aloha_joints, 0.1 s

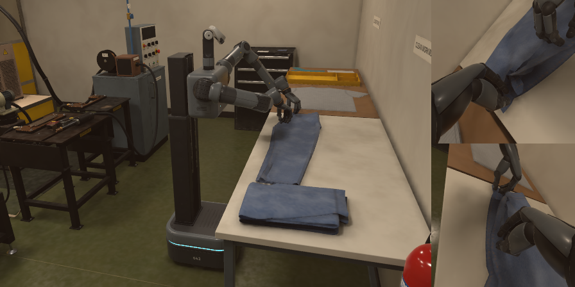R joints 80 3 -87 85 43 -56 63, 442 303 841, 1 1 -100, 65 76 1, 8, tips 17 35 124, 25 59 125, 6 59 125, -14 59 121. L joints -51 126 -1 95 26 25 72, 490 488 841, 1 0 -100, -90 44 -1, 6, tips 17 -36 124, 24 -58 125, 6 -59 125, -14 -58 121. Torso joints 592. Base. Camera 600 -1950 1590, -24 90 -37, 97 25 -2
[-0.896, 2.205, -0.026, 1.658, 0.447, 0.444, 1.265, 0.07, 0.017, -0.036, 0.124, 0.024, -0.058, 0.125, 0.006, -0.059, 0.125, -0.014, -0.058, 0.121, 1.395, 0.051, -1.514, 1.484, 0.757, -0.978, 1.101, 0.08, 0.017, 0.035, 0.124, 0.025, 0.059, 0.125, 0.006, 0.059, 0.125, -0.014, 0.059, 0.121, 0.592, 0.000, 0.000, 0.000]

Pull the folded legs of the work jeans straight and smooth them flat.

[-0.926, 2.207, -0.017, 1.630, 0.457, 0.464, 1.256, 0.06, 0.017, -0.036, 0.124, 0.024, -0.058, 0.125, 0.006, -0.058, 0.124, -0.014, -0.059, 0.121, 1.394, 0.047, -1.517, 1.476, 0.761, -0.976, 1.098, 0.10, 0.017, 0.034, 0.124, 0.025, 0.059, 0.125, 0.006, 0.059, 0.124, -0.013, 0.059, 0.121, 0.592, 0.000, 0.000, 0.000]
